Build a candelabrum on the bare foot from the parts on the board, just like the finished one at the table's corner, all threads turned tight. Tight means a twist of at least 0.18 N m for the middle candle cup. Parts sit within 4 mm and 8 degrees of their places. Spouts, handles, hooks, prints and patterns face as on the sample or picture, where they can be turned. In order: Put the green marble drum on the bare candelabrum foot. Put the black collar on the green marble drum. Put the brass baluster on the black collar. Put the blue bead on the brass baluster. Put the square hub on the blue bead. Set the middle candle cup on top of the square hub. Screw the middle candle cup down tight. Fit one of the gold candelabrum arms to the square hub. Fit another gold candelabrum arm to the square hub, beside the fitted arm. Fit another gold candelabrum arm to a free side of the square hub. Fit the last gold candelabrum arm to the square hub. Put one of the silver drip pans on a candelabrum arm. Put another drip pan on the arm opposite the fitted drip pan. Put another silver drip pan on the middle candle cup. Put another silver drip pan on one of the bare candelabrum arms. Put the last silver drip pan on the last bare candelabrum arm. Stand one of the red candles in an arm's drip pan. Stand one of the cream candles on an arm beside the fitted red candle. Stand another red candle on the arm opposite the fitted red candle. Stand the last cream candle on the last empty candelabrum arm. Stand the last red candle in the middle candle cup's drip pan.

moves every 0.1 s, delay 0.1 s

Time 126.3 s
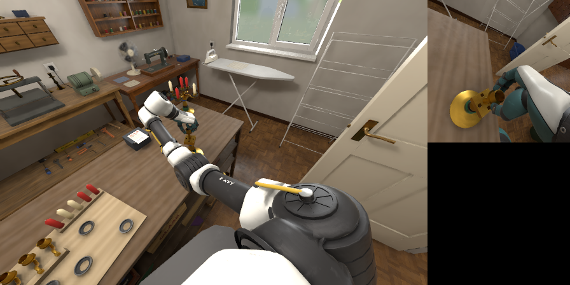C546 R464620394500600500588500547025t513527624i523566625m506567625r490541564l478539557e481598315 E463546

R499496498500442500500t500499500i500501500m500501500r500500501
R499497498501441500500t500498500i500502500m500502500r500500501
R500498498501441500500
R501498499501442501500
R501497499500442501500t500499500
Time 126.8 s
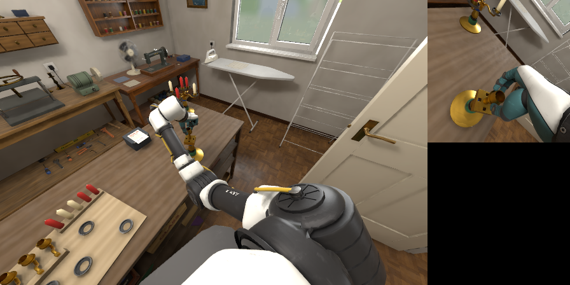C546 R464620393500600500511500599028t513525624i523568625m506569625r490541564l478539557e494613308 E463546

R501498499500441500500t501499500i500501500r500500501l500500501
R500498499500441500500
R500498498500442500500r500500501l500500502
R500497498500442501500
R500497499500442501500t501500500r500500501
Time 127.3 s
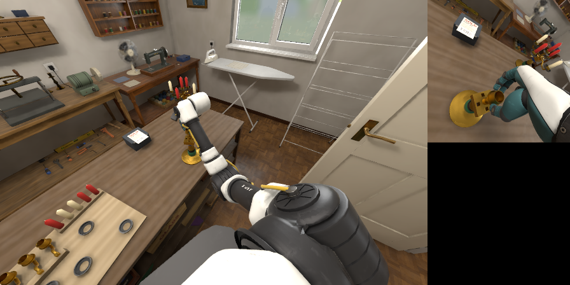C546 R464620393501600500422501563030t514524624i523569625m506569625r490541565l478539559e513612320 E463546

R501498499499441501500m501500500
R500498499499443501500
R500497499499448501500l501500500
R500497499500453500500
R500497498500462500500
